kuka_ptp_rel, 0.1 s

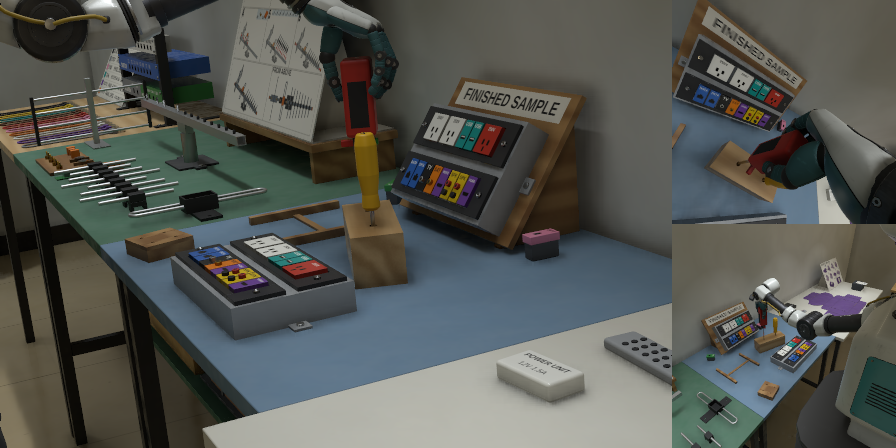R joints 55 11 50 -7 -71 9, 676 -394 242, -5 -12 -99, 95 -32 -1, 35, tips 27 21 124, 20 73 126, 3 70 126, -12 63 121, -27 66 110. Torso joints 443. Base. Camera 50 -1807 455, 36 90 -25, 91 -40 -10

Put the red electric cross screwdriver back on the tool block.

PTP_REL {A1 -0.14, A2 0.00, A3 0.21, A4 0.01, A5 -0.07, A6 0.01}
GRIP(19.9)
